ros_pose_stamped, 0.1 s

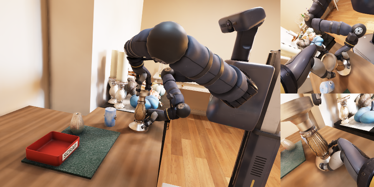R 428 124 28, 53 64 -56, 77 -63 0, 41, tips 18 9 125, 17 86 125, 6 44 68, -10 41 61, -22 40 55. L 432 130 195, 0 0 -100, 11 99 0, 77, tips 16 -1 124, 24 -92 125, 6 -92 125, -10 -40 60, -22 -41 54. Camera 154 874 397, 35 -90 -26, -91 -39 11
right_pose: {position: {x: 0.4279, y: 0.1240, z: 0.0279}, orientation: {x: -0.799, y: -0.380, z: -0.423, w: 0.198}}
right_gripper: {position: 0.0411}
right_thumb: {thumb_x: 0.0180, thumb_y: 0.0087, thumb_z: 0.1247}
right_index: {index_x: 0.0170, index_y: 0.0857, index_z: 0.1254}
right_middle: {middle_x: 0.0062, middle_y: 0.0438, middle_z: 0.0681}
right_ring: {ring_x: -0.0097, ring_y: 0.0410, ring_z: 0.0610}
right_little: {little_x: -0.0216, little_y: 0.0401, little_z: 0.0549}
left_pose: {position: {x: 0.4319, y: 0.1298, z: 0.1945}, orientation: {x: 0.054, y: 0.999, z: 0.002, w: 0.000}}
left_gripper: {position: 0.0768}
left_thumb: {thumb_x: 0.0156, thumb_y: -0.0005, thumb_z: 0.1244}
left_index: {index_x: 0.0243, index_y: -0.0923, index_z: 0.1254}
left_middle: {middle_x: 0.0063, middle_y: -0.0924, middle_z: 0.1252}
left_ring: {ring_x: -0.0098, ring_y: -0.0403, ring_z: 0.0598}
left_little: {little_x: -0.0222, little_y: -0.0408, little_z: 0.0536}

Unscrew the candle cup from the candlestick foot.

right_pose: {position: {x: 0.4282, y: 0.1234, z: 0.0230}, orientation: {x: -0.801, y: -0.379, z: -0.418, w: 0.198}}
right_gripper: {position: 0.0266}
right_thumb: {thumb_x: 0.0141, thumb_y: 0.0133, thumb_z: 0.1246}
right_index: {index_x: 0.0151, index_y: 0.0808, index_z: 0.1254}
right_middle: {middle_x: 0.0061, middle_y: 0.0440, middle_z: 0.0677}
right_ring: {ring_x: -0.0106, ring_y: 0.0410, ring_z: 0.0599}
right_little: {little_x: -0.0214, little_y: 0.0401, little_z: 0.0546}
left_pose: {position: {x: 0.4334, y: 0.1295, z: 0.1944}, orientation: {x: 0.260, y: 0.966, z: 0.002, w: 0.001}}
left_gripper: {position: 0.0773}
left_thumb: {thumb_x: 0.0149, thumb_y: -0.0007, thumb_z: 0.1244}
left_index: {index_x: 0.0243, index_y: -0.0920, index_z: 0.1253}
left_middle: {middle_x: 0.0063, middle_y: -0.0922, middle_z: 0.1252}
left_ring: {ring_x: -0.0098, ring_y: -0.0403, ring_z: 0.0648}
left_little: {little_x: -0.0212, little_y: -0.0388, little_z: 0.0576}
